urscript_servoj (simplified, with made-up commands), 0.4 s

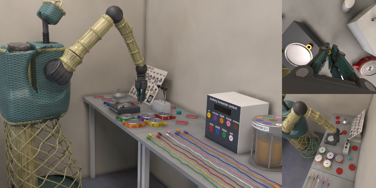R joints 137 0 12 107 -14 -31 -10, 715 -117 95, 1 1 -100, 51 -86 -1, 9. Torso joints 570. Base. Camera -618 -2487 780, 48 85 -23, 87 -49 2
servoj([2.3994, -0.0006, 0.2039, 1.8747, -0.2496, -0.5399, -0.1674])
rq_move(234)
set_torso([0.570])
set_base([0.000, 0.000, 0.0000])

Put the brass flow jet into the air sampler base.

servoj([2.4403, 0.0477, 0.2513, 1.9680, -0.3757, -0.5201, -0.3541])
rq_move(255)
set_base([0.000, 0.000, -0.0001])
